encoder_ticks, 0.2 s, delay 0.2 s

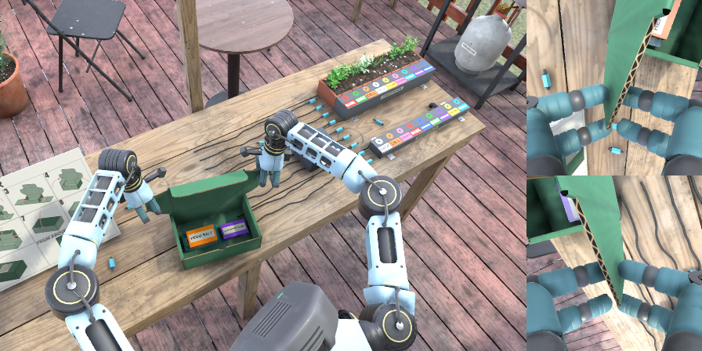R joints 105 28 -105 61 -66 87 -134, 588 -172 162, -3 15 -99, 97 -25 -7, 2, tips 19 -8 109, 19 10 109, -19 10 109, -19 -10 109. L joints 104 26 -103 58 -67 88 -135, 592 169 161, -4 -15 -99, -97 -24 8, 2, tips 18 7 109, 19 -12 109, -19 -10 109, -19 10 109. Torso joints 629. Base. Camera -27 134 1171, 51 -25 -82, -35 -93 7
3243,2368,856,2746,1293,3035,524,2,19,-8,109,19,10,109,-19,10,109,-19,-10,109,3228,2347,873,2712,1282,3050,507,2,18,7,109,19,-12,109,-19,-10,109,-19,10,109,629,0,0,2048

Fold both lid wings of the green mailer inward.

3242,2343,847,2720,1346,3096,747,0,19,-3,107,19,4,106,-19,4,106,-19,-4,106,3226,2319,863,2680,1337,3116,727,0,18,3,107,19,-7,106,-19,-4,106,-19,4,106,629,0,0,2048
